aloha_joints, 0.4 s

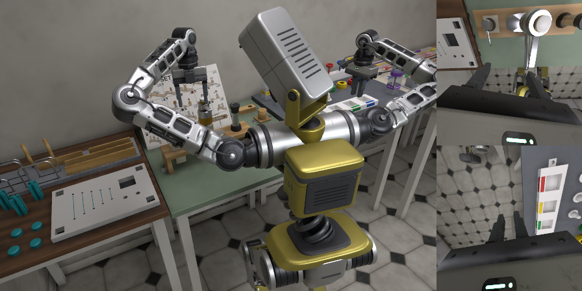R joints 127 77 -103 107 -75 110 105, 360 -380 981, 0 0 -100, 96 29 0, 20. L joints 154 56 -119 106 132 -110 -137, 320 276 1081, -8 1 -100, -7 -100 0, 76. Torso joints 283. Base. Camera -628 356 1535, 82 -13 -56, -21 -97 -8
[2.685, 0.985, -2.076, 1.844, 2.304, -1.927, -2.383, 0.69, 2.220, 1.339, -1.793, 1.869, -1.301, 1.916, 1.837, 0.18, 0.283, 0.000, 0.000, 0.000]

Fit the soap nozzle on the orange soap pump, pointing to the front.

[2.752, 0.991, -2.016, 1.904, 2.344, -1.918, -2.300, 0.69, 2.221, 1.338, -1.792, 1.869, -1.301, 1.916, 1.838, 0.18, 0.283, 0.000, 0.000, 0.000]
